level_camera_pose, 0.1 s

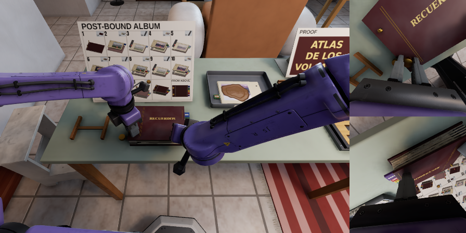R 17 483 298, -22 76 61, -95 -32 5, 0. L -144 486 308, 0 100 0, 67 0 -74, 22. Base. Head 4 53. Camera 546, 0 80 60, 100 0 0
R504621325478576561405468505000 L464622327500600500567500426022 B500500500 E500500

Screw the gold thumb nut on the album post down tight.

R504622325478577560405468505000 L464621327500600500566500425013
